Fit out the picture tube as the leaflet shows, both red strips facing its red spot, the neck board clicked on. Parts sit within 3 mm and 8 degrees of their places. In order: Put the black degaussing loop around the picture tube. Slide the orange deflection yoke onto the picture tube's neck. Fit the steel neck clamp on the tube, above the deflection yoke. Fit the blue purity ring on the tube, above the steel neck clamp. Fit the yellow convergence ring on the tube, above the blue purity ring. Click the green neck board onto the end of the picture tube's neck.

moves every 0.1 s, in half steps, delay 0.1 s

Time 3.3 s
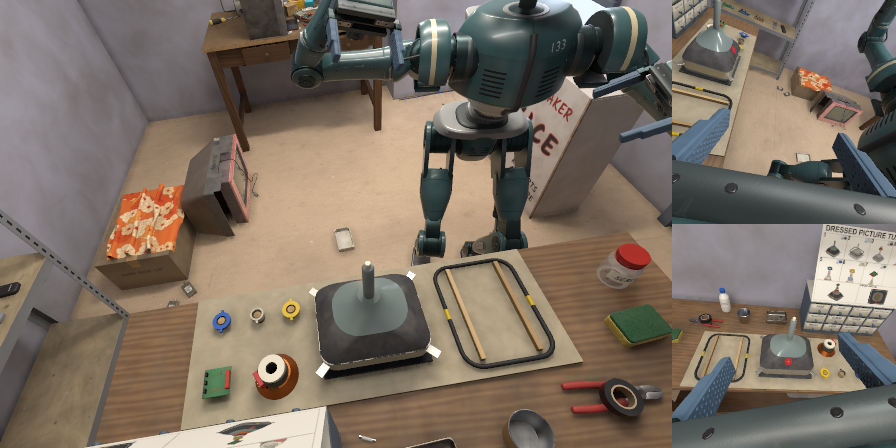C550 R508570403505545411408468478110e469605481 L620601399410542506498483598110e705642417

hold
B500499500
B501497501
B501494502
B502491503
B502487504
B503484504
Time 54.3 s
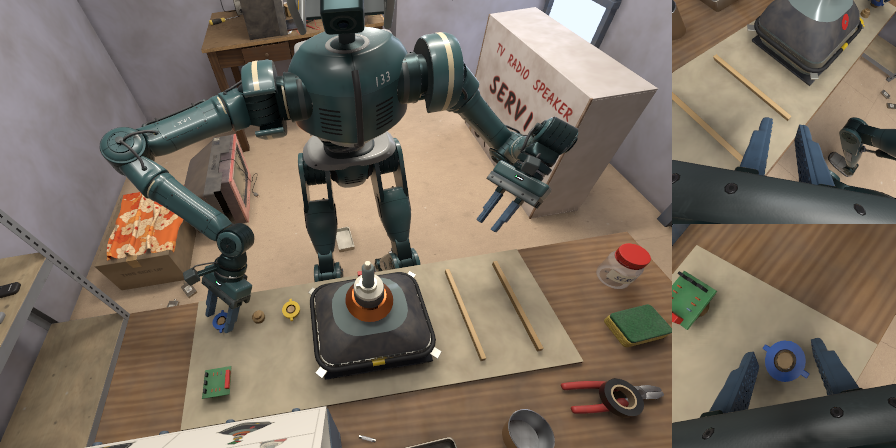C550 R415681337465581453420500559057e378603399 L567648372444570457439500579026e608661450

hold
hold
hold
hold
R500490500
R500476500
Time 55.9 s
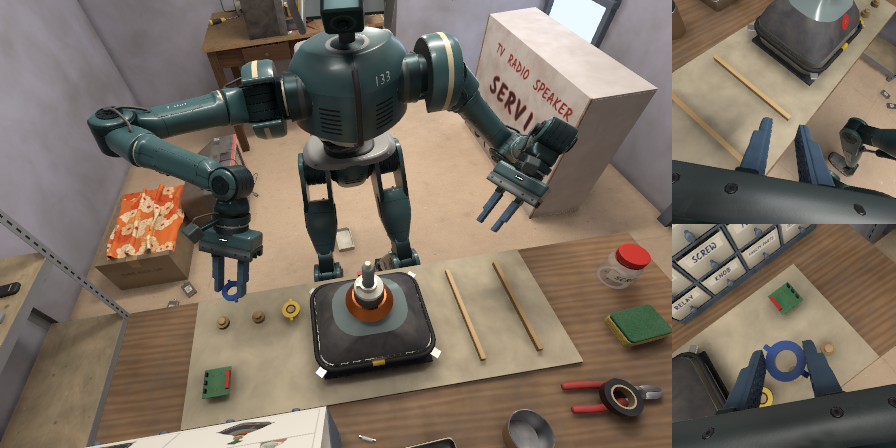C550 R436642335485581443403500526040e378591401 L567648372444570457439500579026e608661450

R568416494500464500500
R571424493498464499500
R573434494499464497500
R574446495501462498500
R573458494498462499500e529474481
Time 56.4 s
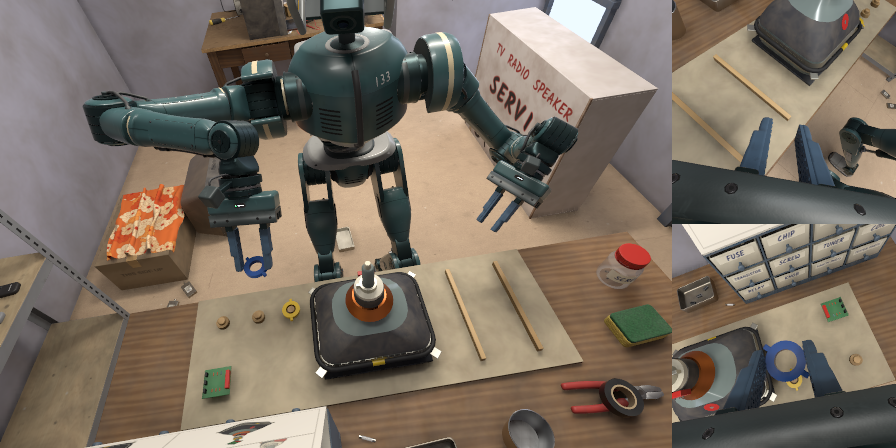C550 R455621334504581441400500493040e384582397 L567648372444570457439500579026e608661450

R573468494498464499500
R573478494498464499500
R573486494500462500500
R571492496500462500500
R571498496498464499500
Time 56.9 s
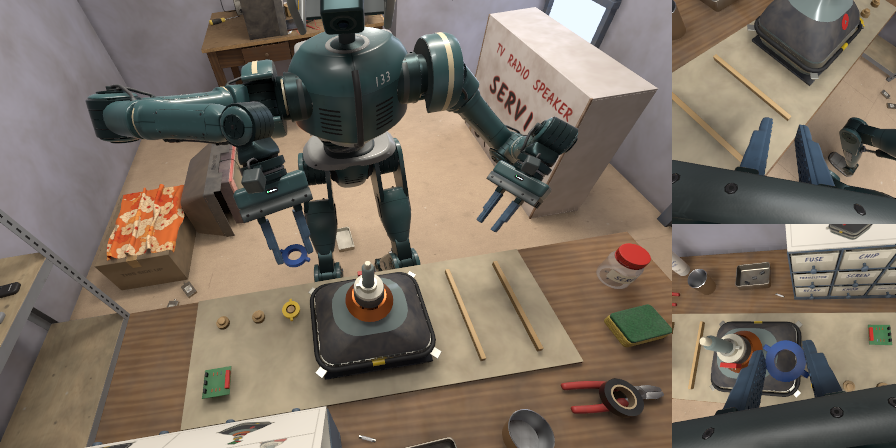C550 R475613332524581446409500459040e392577390 L567648372444570457439500579026e608661450

R571502496498464499500e533498474
R571506496501462498500e536500473
R569506496501464498500
R564506496498468499500
R554504497498472499500
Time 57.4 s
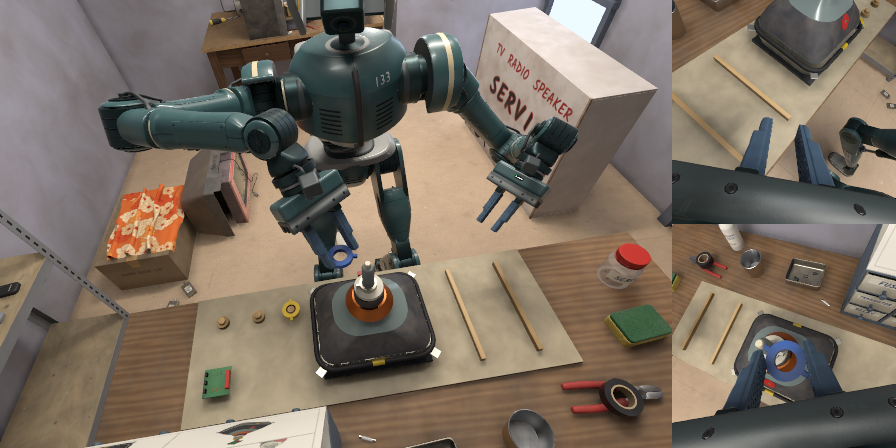C550 R494614331541581458428500430040e402577382 L567648372444570457439500579026e608661450

R536504499500480500500
R520500498500490500500
R507500500
hold
hold
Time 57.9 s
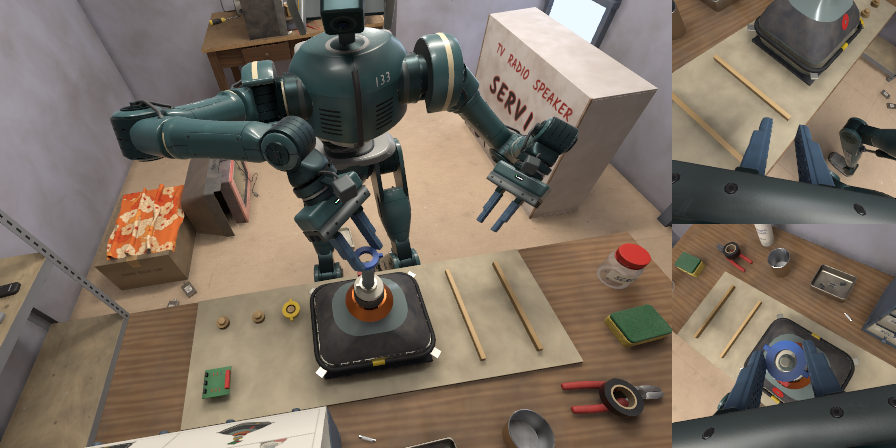C550 R503615331547581465440500420040e408579378 L567648372444570457439500579026e608661450

hold
R502514501
R503526502
R502532504
R501530503500498500500
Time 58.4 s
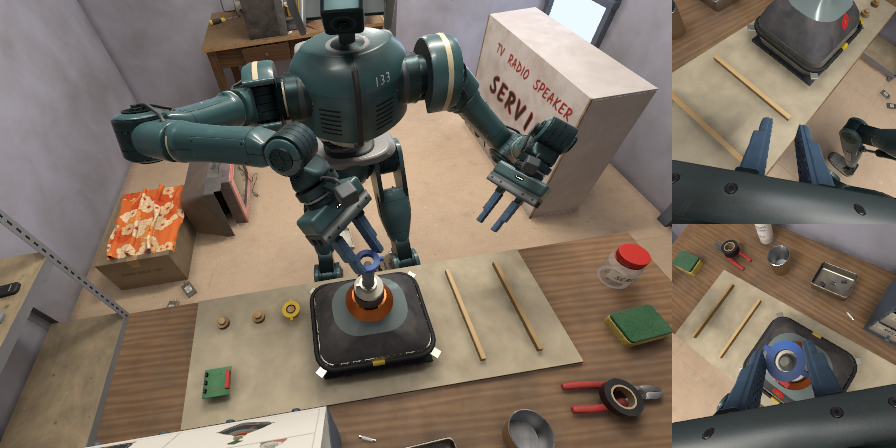C550 R503618331547581465440500420040e407580378 L567648372444570457439500579026e608661450

R500528500
R500528500
R500538500
R500548500
R498542499
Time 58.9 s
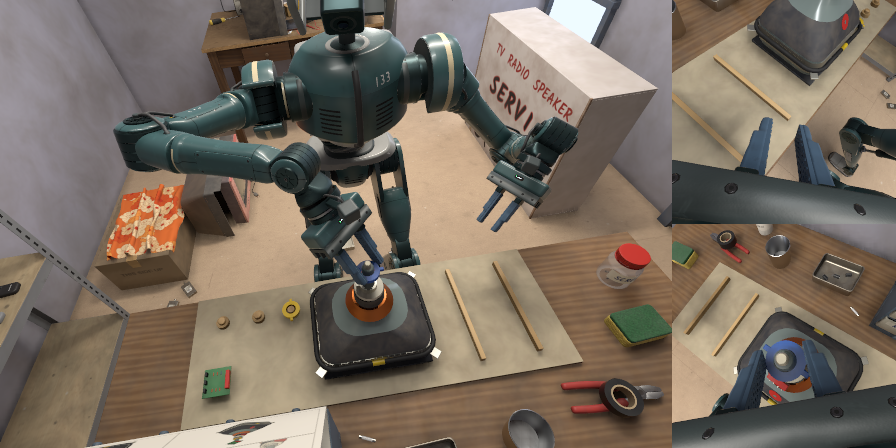C550 R504629332547581465441500420040e406585377 L567648372444570457439500579026e608661450

R498530499e498504499
R498522499
R498516499499502502517
R498510499
R500504500500500500500
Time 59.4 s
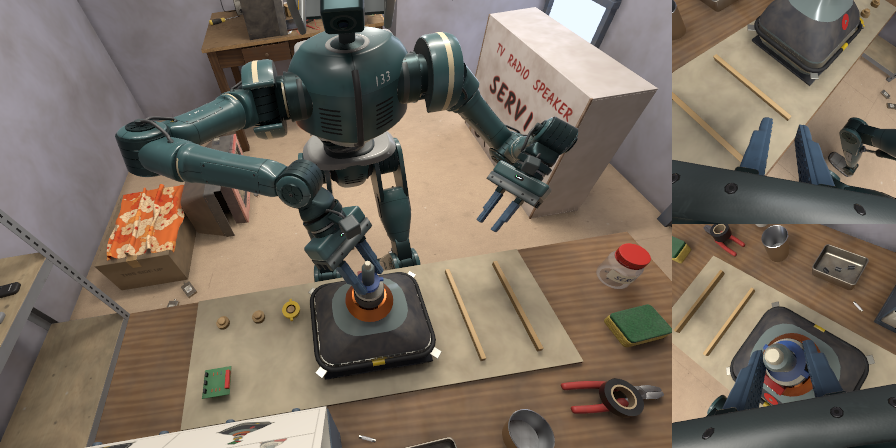C550 R503634332547581465440500420045e406586376 L567648372444570457439500579026e608661450

hold
hold
hold
R492486505
R483470513
R467456522
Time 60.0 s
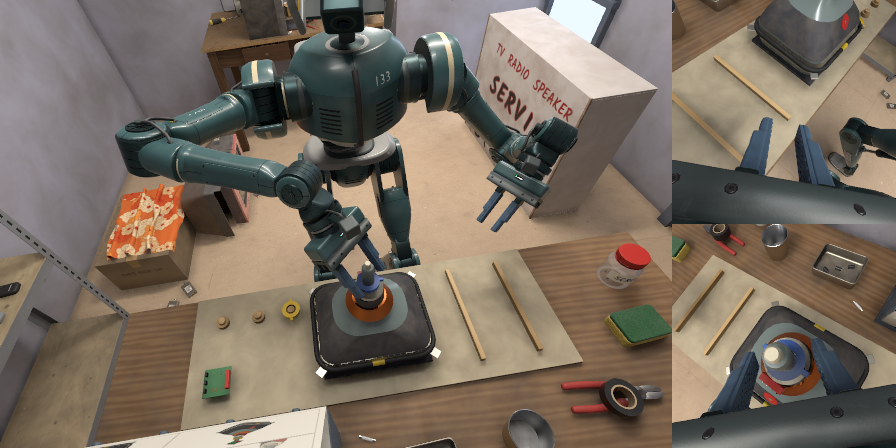C550 R503633332547581465440500420057e406586377 L567648372444570457439500579026e608661450

R452452527
R433472524
R416500520
R408526517
R407546516
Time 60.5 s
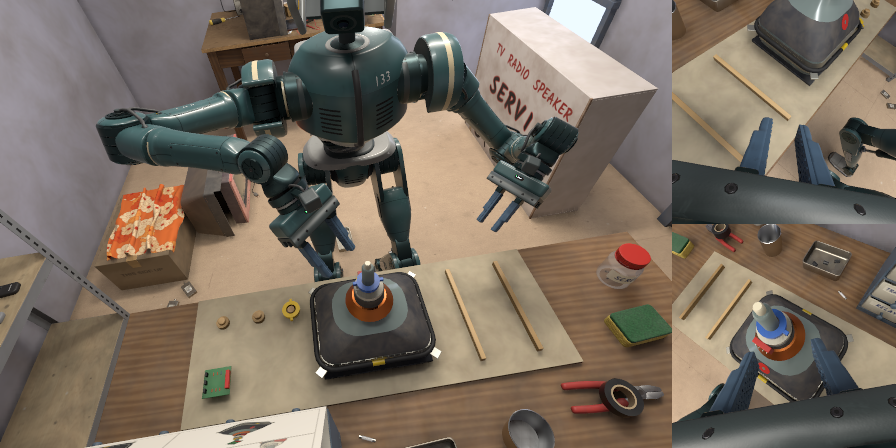C550 R488626338547581465440500420057e392586386 L567648372444570457439500579026e608661450

R413564513500502500500e436538564
R423576513
R439588511
R451598507
R463604502
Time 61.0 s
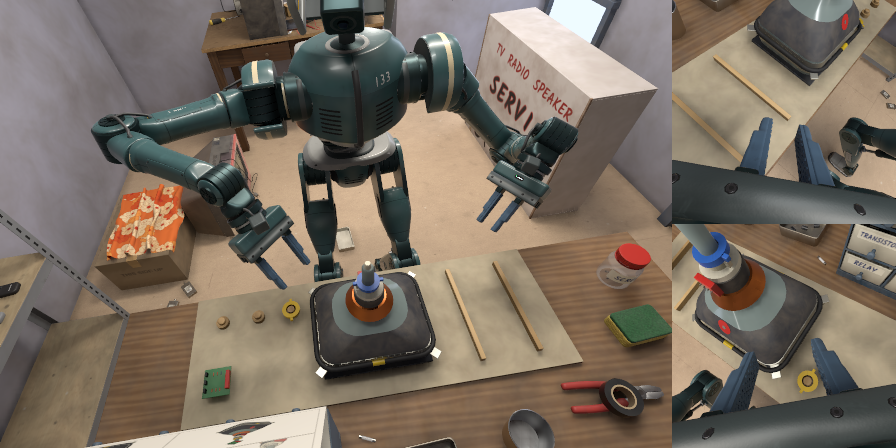C550 R465646342547581464440500420057e375599404 L567648372444570457439500579026e608661450

R472606503501500503500
R476600504
R479590503499502502500e500520500
R485568502e501512498
R490542501e502506497
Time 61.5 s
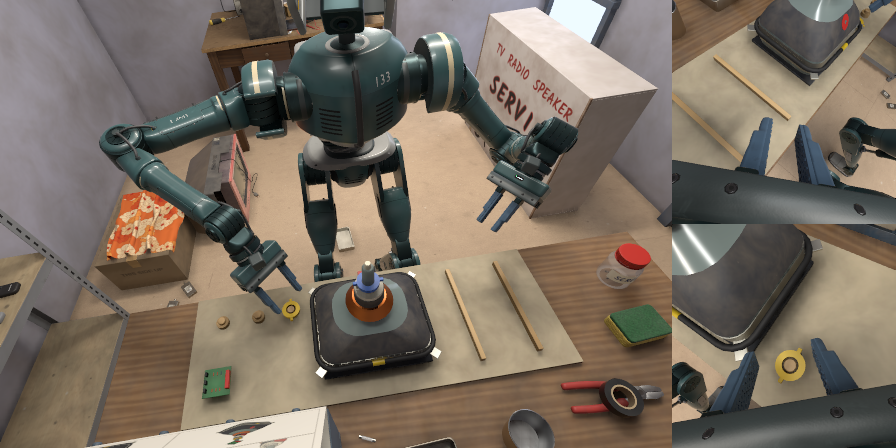C550 R458670343547581464440500420057e374605405 L567648372444570457439500579026e608661450

R496520500
hold
hold
hold
R506508502500496500500
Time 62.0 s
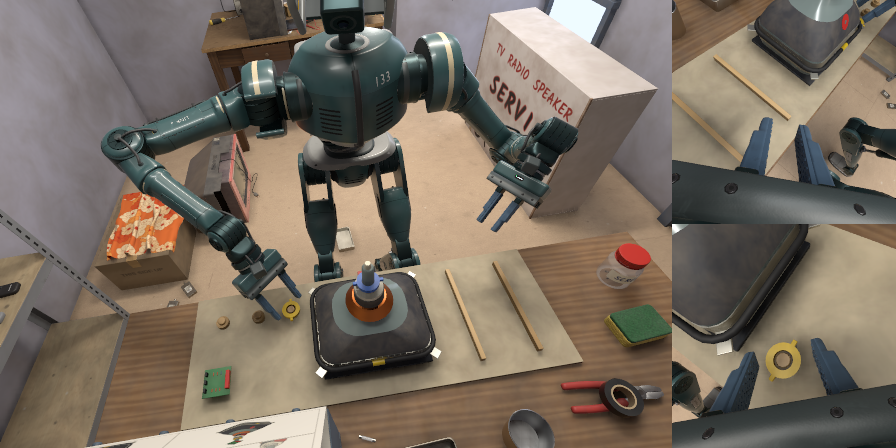C550 R457676343547581464439500420057e374606405 L567648372444570457439500579026e608661450

R510520504500494500500
R508526503
R502526501500498500500
R500516500
hold
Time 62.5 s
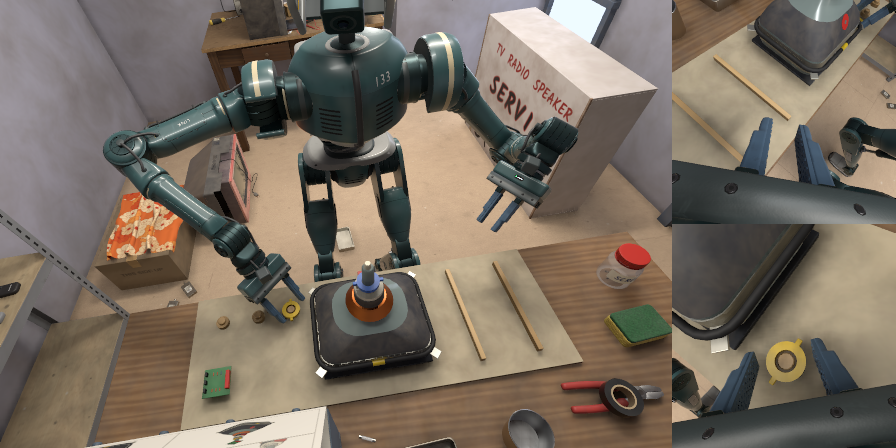C550 R459681344548581466442500419057e375607403 L567648372444570457439500579026e608661450

hold
hold
hold
R500500500500500500479
hold
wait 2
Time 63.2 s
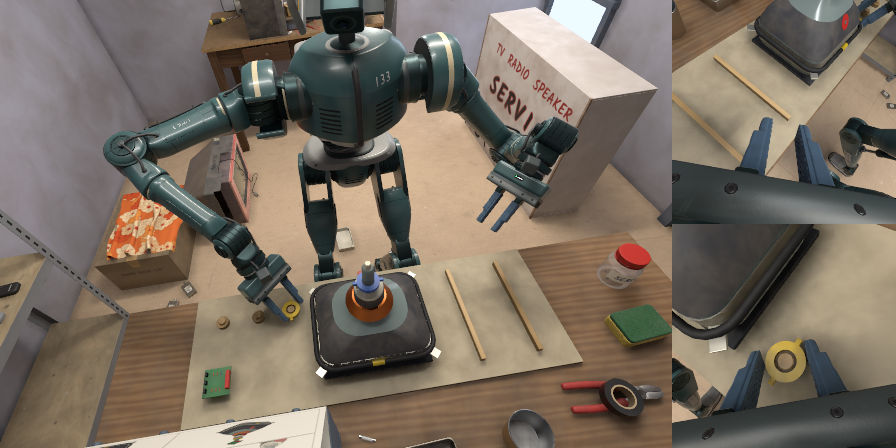C550 R459681343548581466442500419040e376607402 L567648372444570457439500579026e608661450

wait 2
R500492500500500500495
R500476500
R504452498500504500500
R510428499500508500500
R519412496500516500500
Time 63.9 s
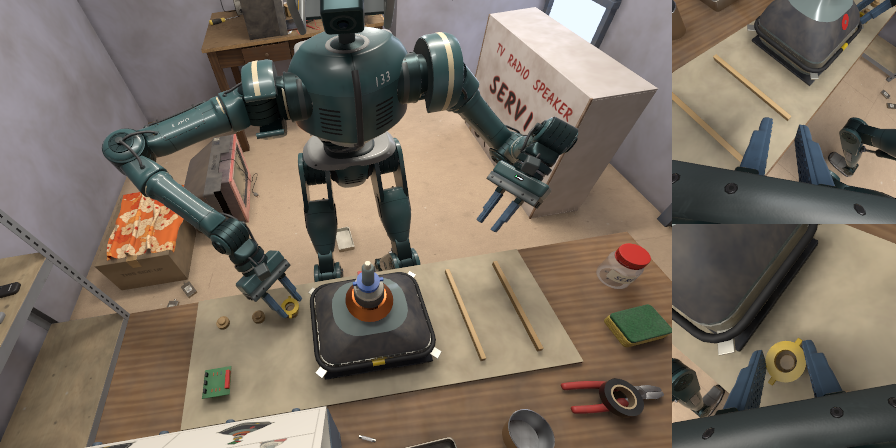C550 R459674343547581465440500420040e374605404 L567648372444570457439500579026e608661450

R527404491500528500500e509470487
R533404490501534498500
R534404491503536499500
R537404490502536501500
R537402490500536500500
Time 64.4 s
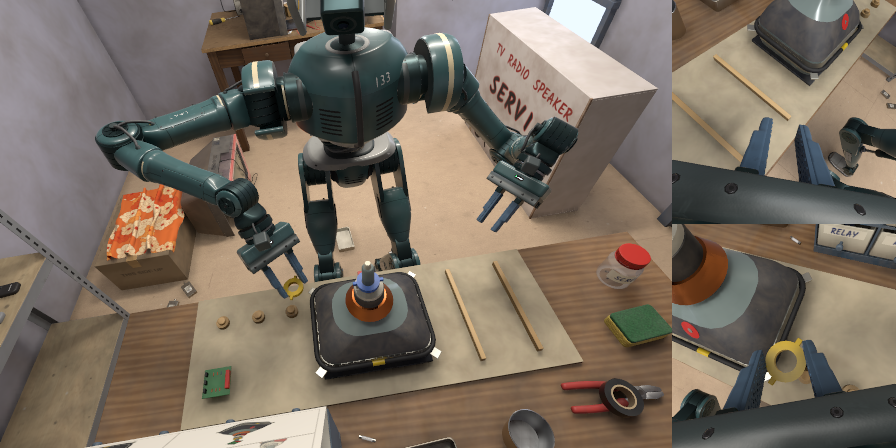C550 R466651341537581455423500437040e378599399 L567648372444570457439500579026e608661449

R534406491500538500500e547444456
R534416491501538498500e553442458
R534426491500536500500e559446459
R534438491500536500500e561450463
R534450491500536500500
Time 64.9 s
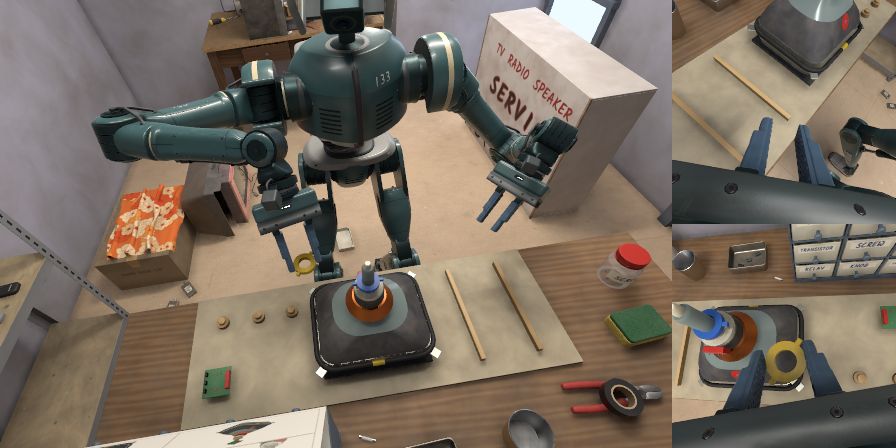C550 R475627338519581444406500467040e391585388 L567648372444570457439500579026e608661450

R534460491500536500500
R534466491500536500500
R534474491500536500500
R534480491500536500500
R534486491500536500500
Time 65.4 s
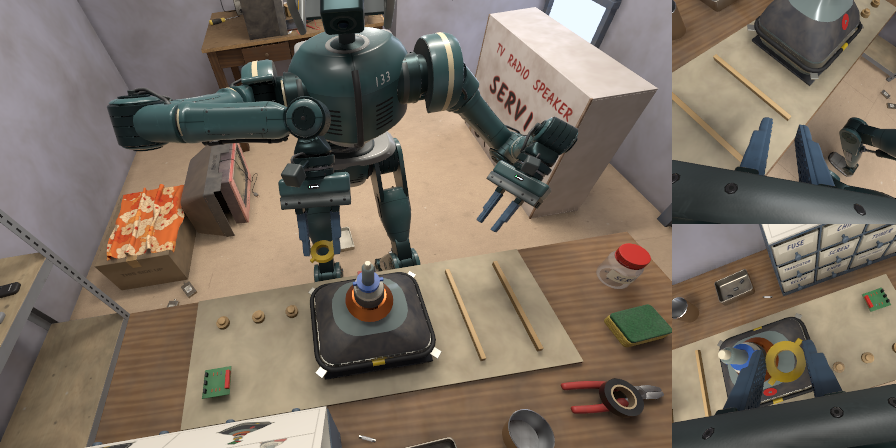C550 R485616336497581441400500504040e414572378 L567648372444570457439500579026e608661450

R533490493500536500500
R533494493500536500500
R533498493500536500500
R531502492502536501500
R531506492502534501500
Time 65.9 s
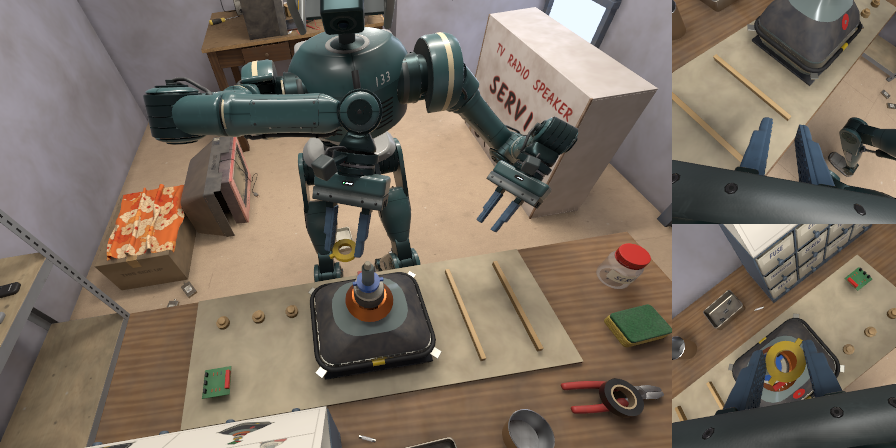C550 R494614333478581445407500538040e434569374 L567648372444570457439500579026e608661450

R530506493500532500500e565490501
R525504494498526499500e555484507
R518502497498518499500e540486509
R508502498500510500500e523492505
R504500498e508496503
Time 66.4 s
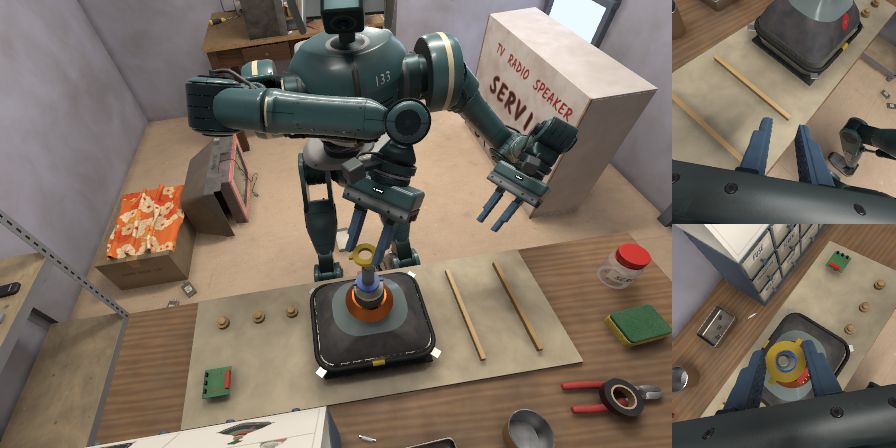C550 R500615332465581452419500558040e446567375 L567648372444570457439500579026e608661450

hold
R500500500501500498500
hold
R500500500500500500500
R500506500
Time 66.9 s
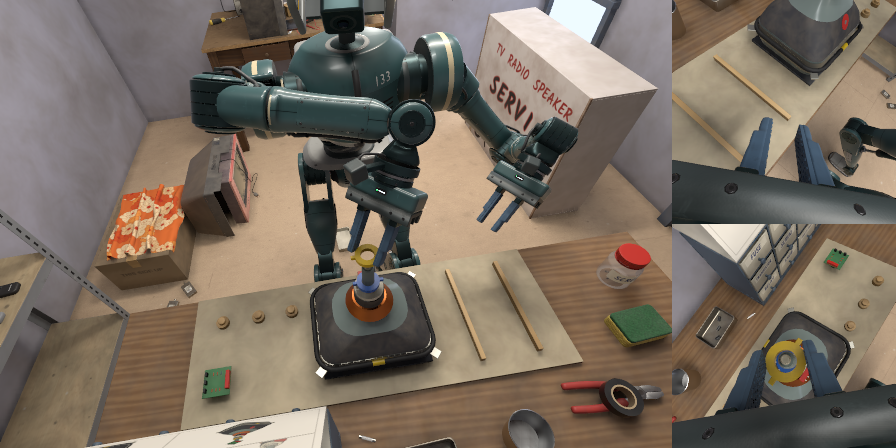C550 R501615332465581453420500560040e447566375 L567648372444570457439500579026e608661450

R499518497
R499526494500498500500
R500528496
R501526498
R500526500
